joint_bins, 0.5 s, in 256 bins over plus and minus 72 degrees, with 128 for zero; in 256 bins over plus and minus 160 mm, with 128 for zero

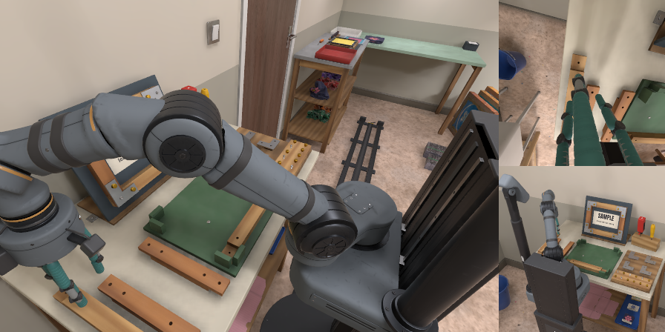R joints -62 29 43 65 -25 86 -46, 508 389 66, -1 -1 -100, 81 -58 0, 61. Torso joints 700. Base. Camera 124 487 582, 32 -72 -62, -89 -46 7

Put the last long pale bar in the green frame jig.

132 120 139 116 128 128 123 121 128 128 128 128
